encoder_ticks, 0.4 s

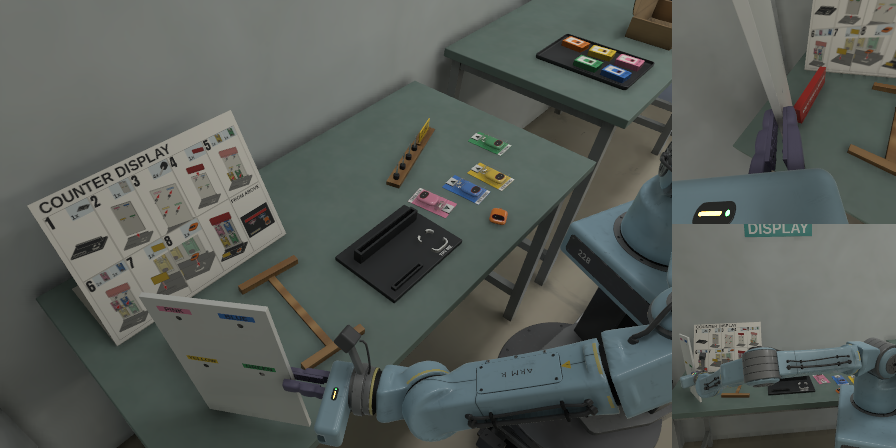R joints -40 81 -56 80 -97 28 -22, 797 -1 177, 77 -62 -14, -63 -78 1, 7. Torso joints 529. Base. Camera 897 359 850, -29 -65 -70, -91 41 0
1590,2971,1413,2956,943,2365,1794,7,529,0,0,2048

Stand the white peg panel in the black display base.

1557,2969,1387,3055,802,2358,1973,0,530,0,0,2048
